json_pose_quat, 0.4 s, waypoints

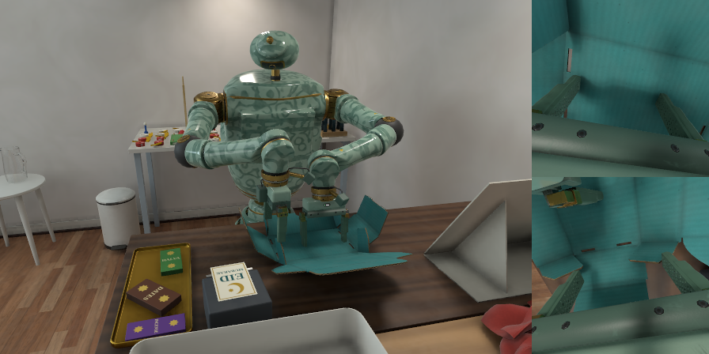R 598 -115 92, -4 0 -100, 100 6 -4, 110. L 572 37 16, 19 0 -98, 0 -100 0, 106. Base. Camera 1383 -303 518, -92 19 -34, 21 98 0
{"right": {"position": [0.598, -0.115, 0.092], "rotation": [0.013, -0.687, -0.727, 0.013], "gripper": 0.110}, "left": {"position": [0.572, 0.037, 0.016], "rotation": [0.000, 0.995, -0.002, 0.095], "gripper": 0.106}, "base": [0.000, 0.000, 0.000]}

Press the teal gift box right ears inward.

{"right": {"position": [0.557, -0.111, 0.087], "rotation": [0.065, -0.661, -0.745, 0.060], "gripper": 0.109}, "left": {"position": [0.572, 0.037, 0.001], "rotation": [0.000, 0.996, -0.004, 0.091], "gripper": 0.107}}
